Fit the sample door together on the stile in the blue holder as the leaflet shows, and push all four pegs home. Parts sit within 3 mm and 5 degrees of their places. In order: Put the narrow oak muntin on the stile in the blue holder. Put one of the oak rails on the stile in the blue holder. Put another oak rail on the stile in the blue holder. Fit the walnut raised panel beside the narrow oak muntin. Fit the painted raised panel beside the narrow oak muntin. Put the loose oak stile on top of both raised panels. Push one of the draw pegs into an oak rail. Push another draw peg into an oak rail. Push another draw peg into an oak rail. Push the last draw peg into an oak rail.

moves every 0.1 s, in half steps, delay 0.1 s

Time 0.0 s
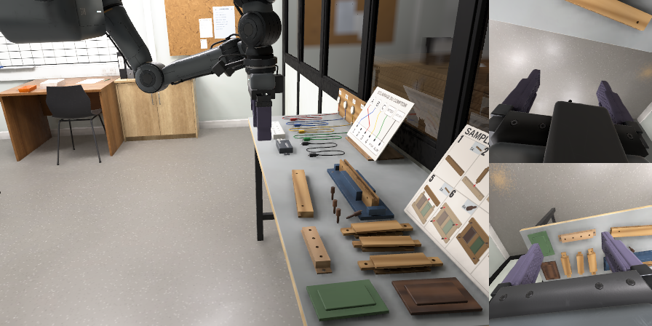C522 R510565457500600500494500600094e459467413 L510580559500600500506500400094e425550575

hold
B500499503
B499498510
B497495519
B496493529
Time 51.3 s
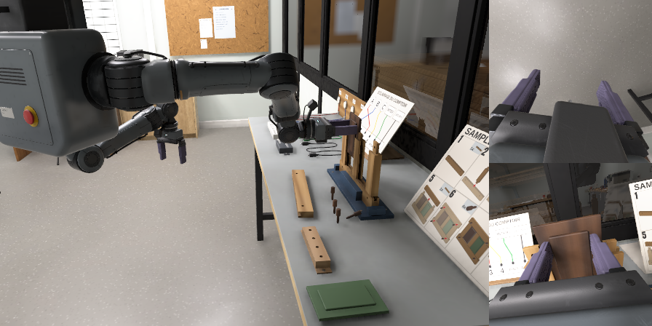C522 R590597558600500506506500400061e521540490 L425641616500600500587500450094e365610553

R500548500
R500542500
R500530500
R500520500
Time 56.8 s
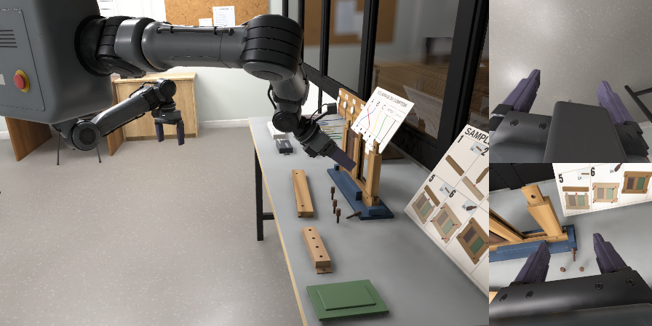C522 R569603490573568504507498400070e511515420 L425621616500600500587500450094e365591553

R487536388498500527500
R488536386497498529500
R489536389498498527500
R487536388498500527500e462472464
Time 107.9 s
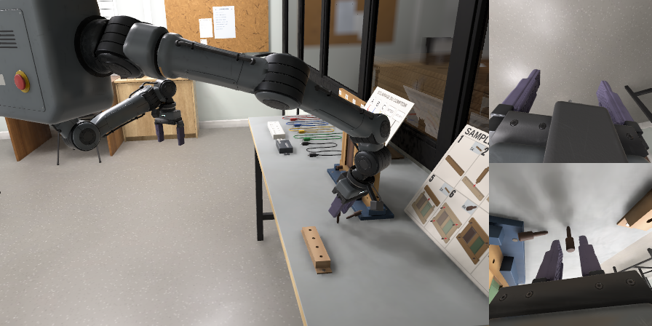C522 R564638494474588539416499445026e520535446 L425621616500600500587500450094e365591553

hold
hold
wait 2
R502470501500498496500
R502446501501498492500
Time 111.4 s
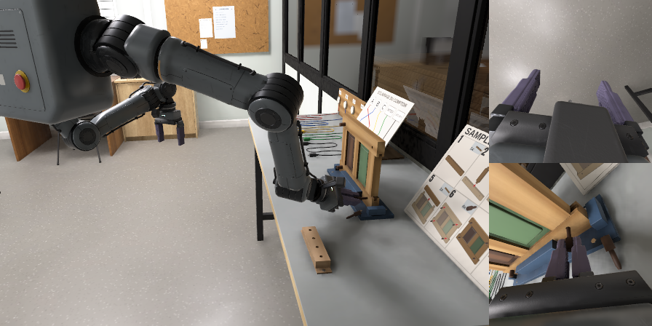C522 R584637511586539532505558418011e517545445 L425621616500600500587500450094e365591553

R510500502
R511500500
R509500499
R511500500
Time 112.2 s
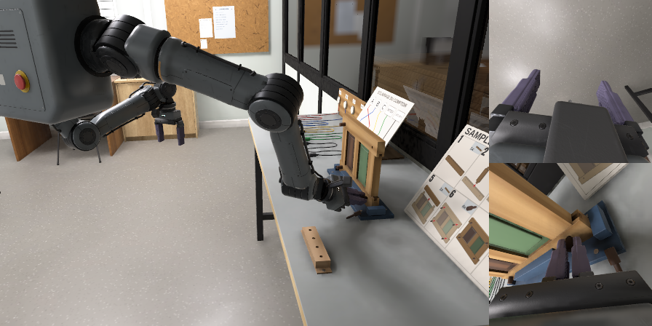C522 R588637512586539532505558418011e517546446 L425621616500600500587500450094e365591553

hold
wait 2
R503500499500500500513
hold
hold
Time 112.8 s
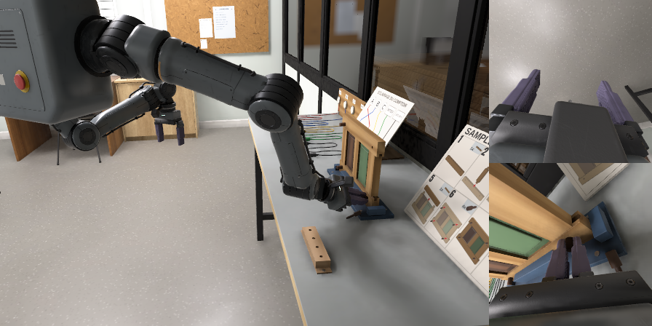C522 R589637512586539533505558419011e517546446 L425621616500600500587500450094e365591553

hold
hold
R499500502
hold
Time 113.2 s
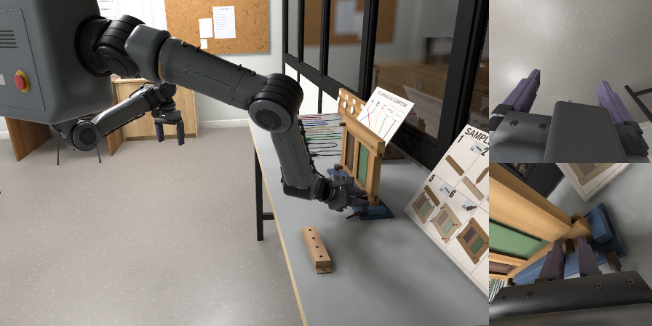C522 R589637512586539533505558418024e517546446 L425621616500600500587500450094e365591553

hold
hold
R475496497505504504500
R455492496510508508500
R462494494521514517500
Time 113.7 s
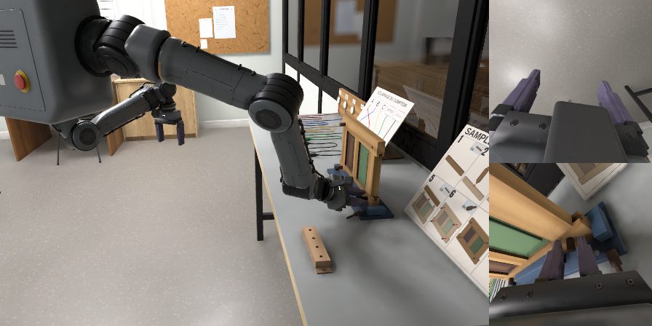C522 R585637512586540532502560420024e517544444 L425621616500600500587500450094e365591553

R477498493532522527503
R490498492540528535500
R497496492544534536500
R500496489543538538500
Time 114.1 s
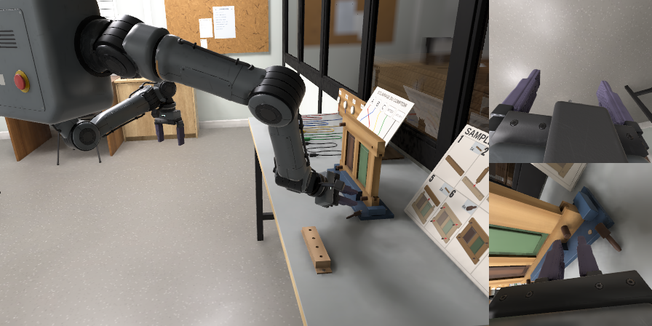C522 R581636510582550528474576440024e517539439 L425621616500600500587500450094e365591553

R500496489543538538500
R502494490542540535500
R501494487540544535500
R500494489540546535500
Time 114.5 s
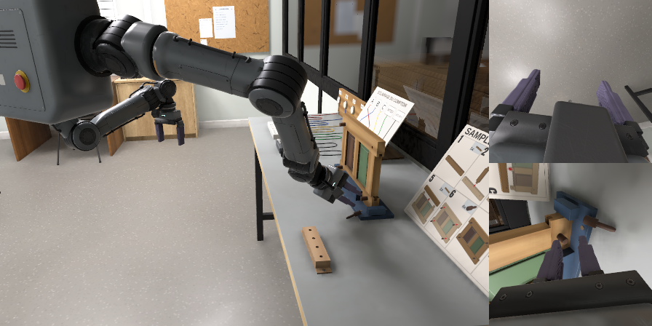C522 R581635508574563523440578480027e517534436 L425621616500600500587500450094e365591553

R502494488538548534500
R505494487535550533500
R505492487533552532500
R502494488533552532500
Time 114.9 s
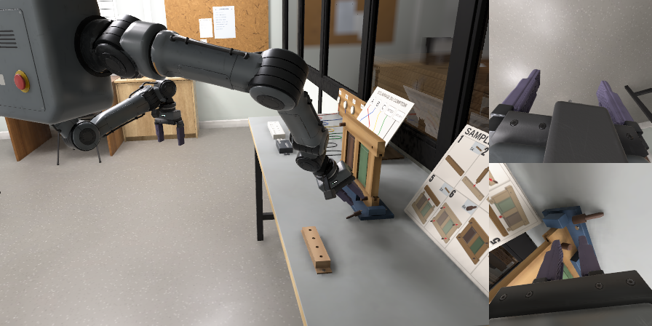C522 R581633505564575517424560526027e517532436 L425621616500600500587500450094e365591553

R503494486532554529500
R503496486528556528500
R504496489526558527500
R503498493524560526500e505504519
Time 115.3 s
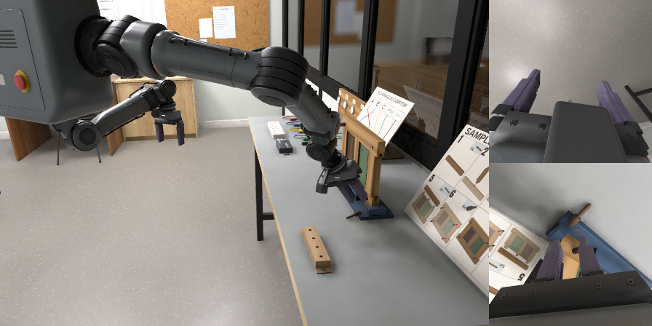C522 R582632502553584511434532568027e518532437 L425621616500600500587500450094e365591553

R501498492522560526500e507504522
R501500492521562523500
R499504491517560522500
R498508493514552518500
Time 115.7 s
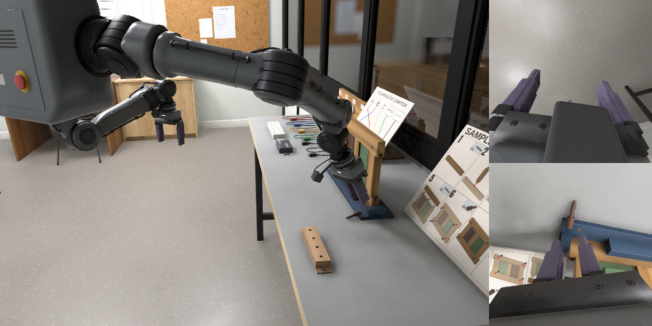C522 R582632500540592504469509595027e519534442 L425621616500600500587500450094e365591553

R500514496510542514500
R500518496505526508500
R500516500503510503500
hold
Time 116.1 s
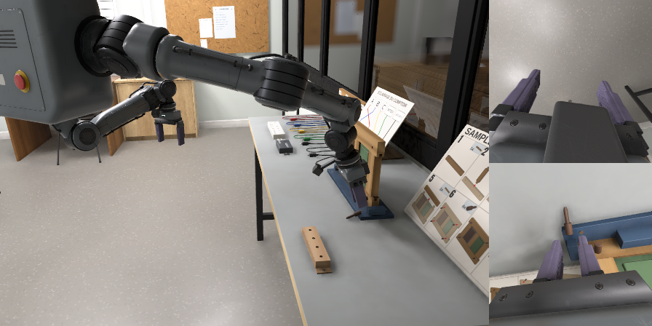C522 R582635499532595501495500600027e519537445 L425621616500600500587500450094e365591553

R500502500500500500500
hold
hold
R500512500
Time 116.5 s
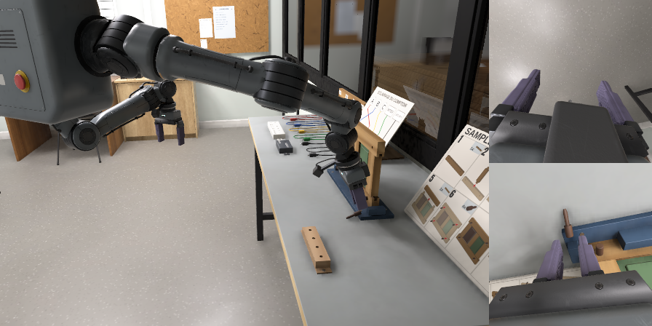C522 R582636499532595501496500600027e519537445 L425621616500600500587500450094e365591553

R500524500
R500528500
R500524500500502500500
R500518500
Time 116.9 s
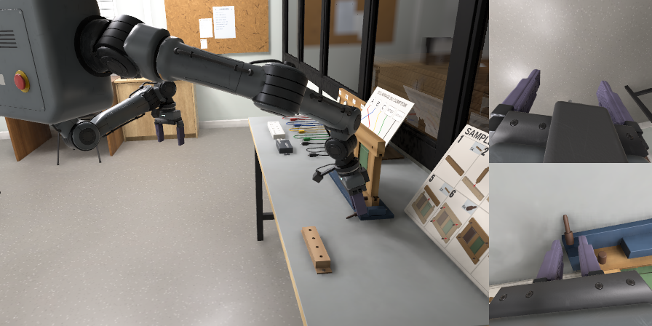C522 R582641499532595501496500600027e519540447 L425621616500600500587500450094e365591553

R500512500
R500506500
hold
hold
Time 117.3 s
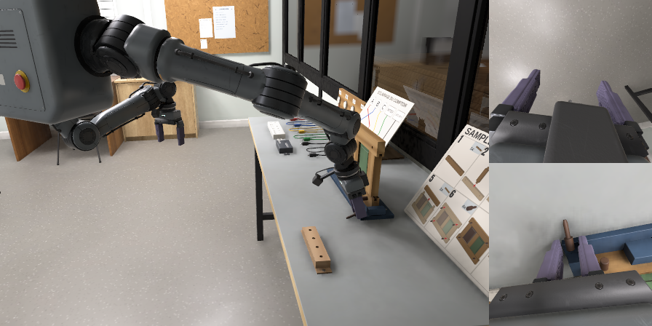C522 R582643499531595501496500600027e519541448 L425621616500600500587500450094e365591553

R500500500500500500473
hold
hold
hold
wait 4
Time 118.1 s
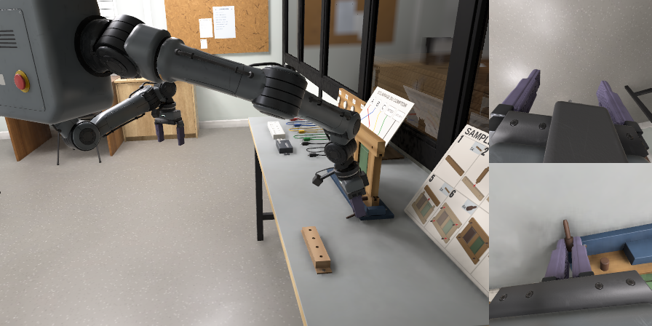C522 R582643499531595501496500600012e519541448 L425621616500600500587500450094e365591553

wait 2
R500468500
R497438501500498500500
R495428502497488501500
R492432505497476503500
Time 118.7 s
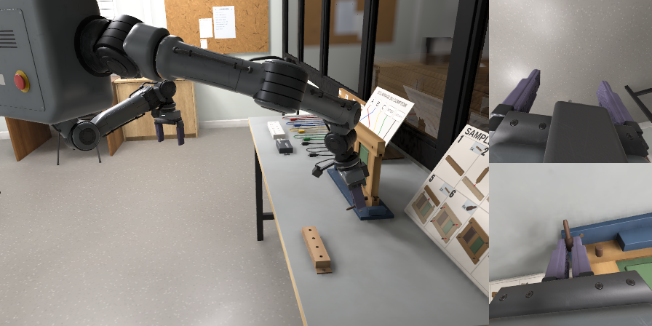C522 R582632499532595502492501600012e519536444 L425621616500600500587500450094e365591553

R488444508495460502500
R488458508494446500500
R488466508494438500500
R490470509494436500500
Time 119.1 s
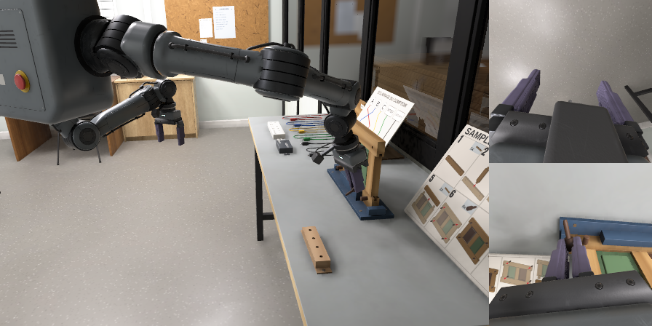C522 R579622501529595509455505589012e519529439 L425621616500600500587500450094e365591553

R490472509495434496500
R490474509496434494500
R488474508496434494500
R490472509497434492500
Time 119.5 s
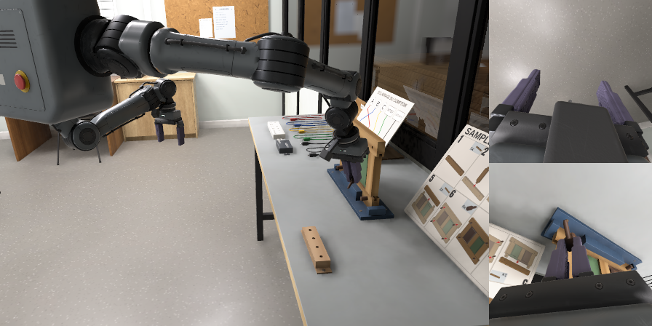C522 R577615503525595519418510556012e518524434 L425621616500600500587500450094e365591553

R492472510497434490500
R490474509496434488500
R492474510497434486500
R492474510499434485500
